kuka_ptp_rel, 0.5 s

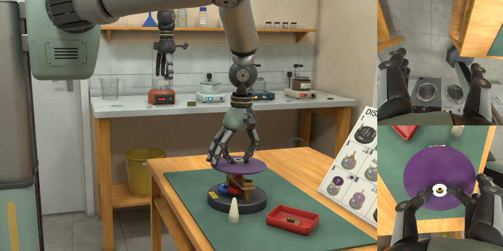R joints 100 38 -122 106 -63 2 -24, 494 -216 989, -2 0 -100, -100 0 2, 26, tips 0 -23 144, 23 78 145, 0 20 146, -23 77 145. L joints -20 129 8 116 -58 25 -137, 440 429 1165, 0 0 -100, 0 -100 0, 126, tips 0 76 145, 23 -74 147, 0 -74 147, -23 -74 147. Torso joints 876. Base. Camera 59 -1200 1320, 28 94 -22, 96 -28 1

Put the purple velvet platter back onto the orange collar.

R: PTP_REL {A1 -1.69, A2 -0.36, A3 -0.39, A4 -0.96, A5 1.14, A6 -1.16, A7 -0.54}
R: GRIP(13.2)
R: SET_thumb({thumb_x 0.0, thumb_y -16.0, thumb_z 5.5})
R: SET_middle({middle_x 0.0, middle_y 24.9, middle_z 9.3})
L: PTP_REL {A1 0.07, A2 -0.03, A3 -0.03, A4 0.06, A5 -0.02, A6 -0.02, A7 0.01}
